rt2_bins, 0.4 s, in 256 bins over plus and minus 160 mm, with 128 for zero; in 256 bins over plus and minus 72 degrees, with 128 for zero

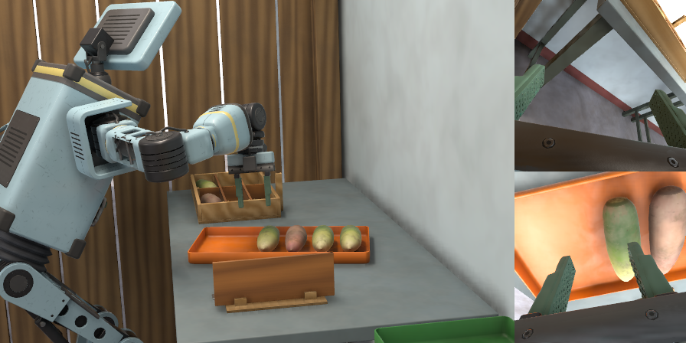R 331 -505 109, -7 -19 -98, 81 -58 5, 56. L 199 264 -6, 77 -58 -27, -36 -74 56, 110. Base. Camera -596 -2115 585, 49 84 -21, 86 -51 -5

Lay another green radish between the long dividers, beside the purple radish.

0 111 68 114 128 134 123 125 128 128 128 128 128 128 0 128 128 128
